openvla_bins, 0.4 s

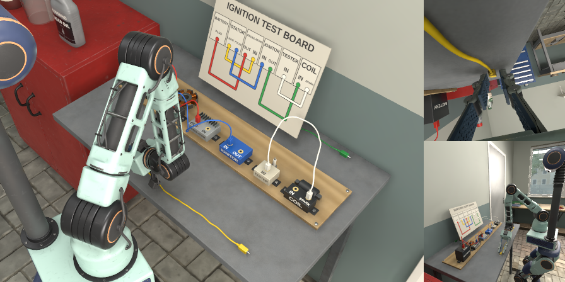R -286 25 1467, -65 -13 74, -67 55 -49, 24. Base. Camera 1123, 0 -68 -74

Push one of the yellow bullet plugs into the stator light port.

128 128 128 128 128 128 1 128 128 128
